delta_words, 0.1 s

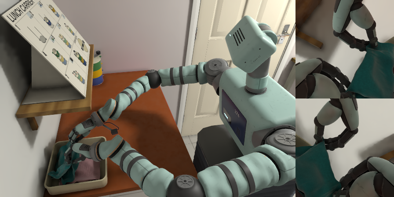R -292 644 577, -57 81 -11, -61 -51 -61, 0, tips 14 32 105, 17 46 105, 4 41 107. L -273 643 482, -57 81 -11, 80 52 -31, 0, tips 14 -35 102, 18 -50 104, 3 -44 104. Base. Camera 753, 1 59 80, 100 -1 0

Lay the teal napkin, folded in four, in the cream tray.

R right 20 down 20 away 4 tipaway 2 tipright 9 open 1t500511497i499494498m500495497 L right 21 down 19 away 4 tipaway 2 tipright 8t500498499i500501500m500501500 B500500500
